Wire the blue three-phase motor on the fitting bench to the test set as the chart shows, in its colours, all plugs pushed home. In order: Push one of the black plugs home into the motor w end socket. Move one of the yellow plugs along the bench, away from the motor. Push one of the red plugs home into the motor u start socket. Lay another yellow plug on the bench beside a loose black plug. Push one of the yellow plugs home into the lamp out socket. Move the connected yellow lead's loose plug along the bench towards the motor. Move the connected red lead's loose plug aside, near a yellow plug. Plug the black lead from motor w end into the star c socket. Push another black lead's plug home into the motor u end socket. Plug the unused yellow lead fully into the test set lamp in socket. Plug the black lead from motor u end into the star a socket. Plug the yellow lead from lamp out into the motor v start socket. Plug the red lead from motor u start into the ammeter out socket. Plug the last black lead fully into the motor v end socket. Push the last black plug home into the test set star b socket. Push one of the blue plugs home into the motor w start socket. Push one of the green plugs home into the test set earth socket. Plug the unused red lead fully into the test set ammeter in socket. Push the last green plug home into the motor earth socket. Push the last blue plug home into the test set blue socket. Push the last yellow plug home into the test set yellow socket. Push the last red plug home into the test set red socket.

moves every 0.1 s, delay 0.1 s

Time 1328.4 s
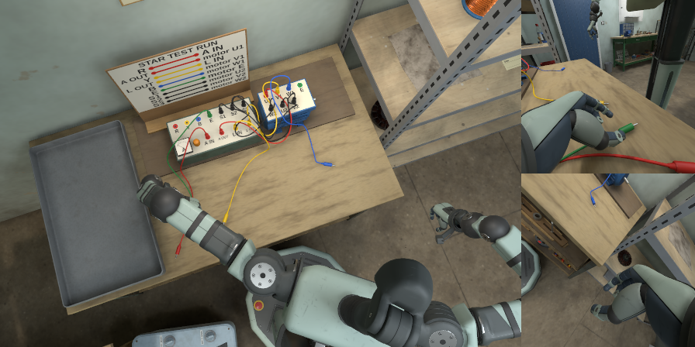C577 R637825285507594468478533592017t513518604i513560605m505536563r492534556e674743227 L442851287516571432402501478017t513481605i513440605m506463562r492466556e440760288

hold
L501500499
hold
hold
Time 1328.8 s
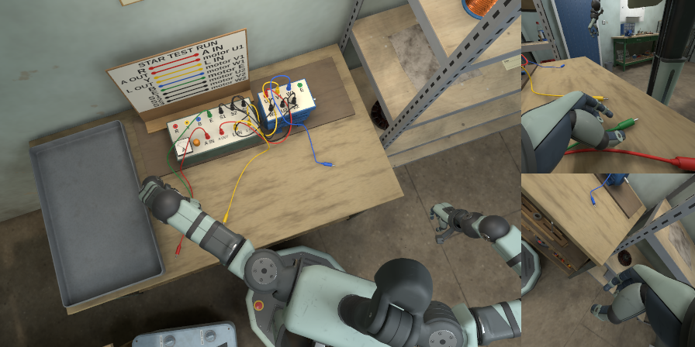C577 R637825285507594467478533592017t513518604i513560605m505536563r492534556e674742227 L442854287516571431403500477017t513481605i513440605m506463562r492466556e440763288

hold
hold
L501499499
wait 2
L504500495500499500500t500498500i500501500
L506503490500497500500t500497500i500502500
L505506489500497500500t501492499i501507499m500500499r500500499
L504509490500497500500t500499500i500501500m500500501r499500500
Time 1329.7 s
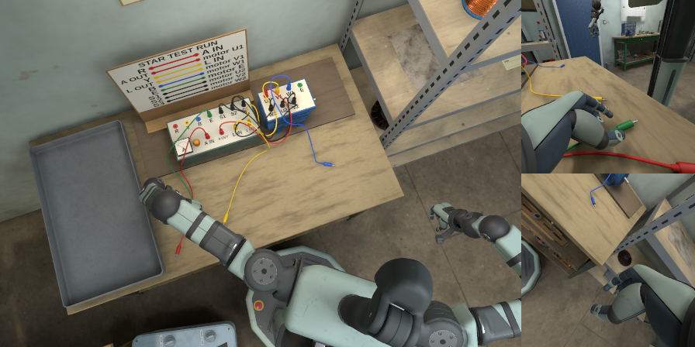C577 R637825285507594467478533592017t513518604i513560605m505536563r492534556e674742227 L444855286518571432403500475016t513480605i513441605m506463562r492466556e439763287

L502509493i500501500m500500501r499500500
L501508495t499502500r500500501
Lr501500500
L501501499
